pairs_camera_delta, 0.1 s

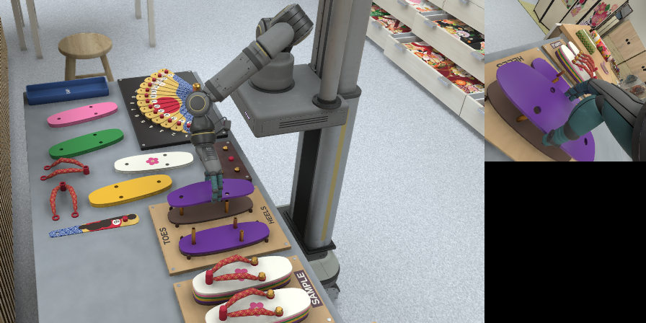R -78 68 1424, -9 82 57, 33 56 -76, 76, tips 12 -3 104, 18 84 105, 3 85 105. Base. Camera 984, 5 -80 -60

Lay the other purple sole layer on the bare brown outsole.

position x=-1 y=+13 z=+10 rotation rx=+0.0 ry=+0.2 rz=+0.2 grip=-3 thumb thumb_x=+0 thumb_y=+2 thumb_z=+0 index index_x=+0 index_y=-1 index_z=+1 middle middle_x=+0 middle_y=+0 middle_z=+0 | base forward=+0 left=+0 turn_left=+0.0
